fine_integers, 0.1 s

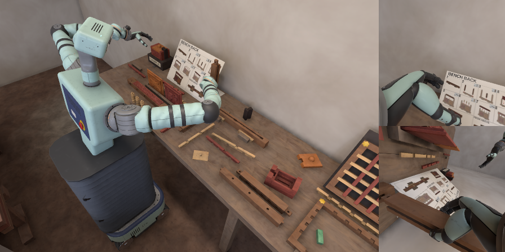R 676 -114 215, 85 0 -53, 1 100 3, 28, tips 14 19 104, 20 60 105, 5 60 105. L 542 332 341, 47 -67 -57, -82 -57 0, 70, tips 13 2 105, 20 -81 105, 5 -81 105. Base. Camera -159 -858 1001, 45 52 -72, 75 -66 0
67607,-11443,21462,296,21283,191,2849,1360,1877,10412,1971,5968,10522,546,6004,10517,54197,33188,34142,21807,-11347,11451,7043,1273,235,10480,1974,-8069,10533,525,-8068,10523,0,0,0

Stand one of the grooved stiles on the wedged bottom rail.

67690,-11474,21418,293,21283,183,1341,1374,3813,9897,1901,4883,10239,487,4934,10132,54183,33186,34154,21817,-11357,11445,7031,1287,262,10440,1966,-8009,10491,523,-8089,10523,-2,-1,0
